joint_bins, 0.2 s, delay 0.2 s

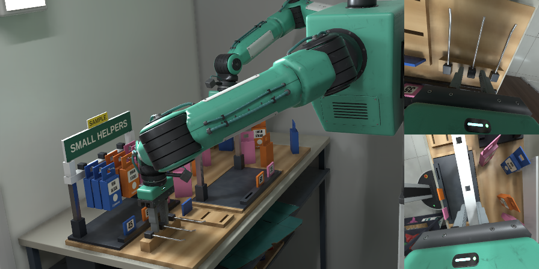R joints 99 40 -115 112 95 -56 -22, 523 -116 201, 0 26 -97, 100 0 0, 23. L joints 67 57 -95 105 71 -71 52, 519 315 59, -1 0 -100, -1 100 0, 38. Torso joints 789. Base. Camera -272 1444 724, 47 -83 -29, -88 -47 -8

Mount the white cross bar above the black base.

128 127 128 127 129 127 128 98 128 128 128 128 128 128 128 31 128 128 128 128
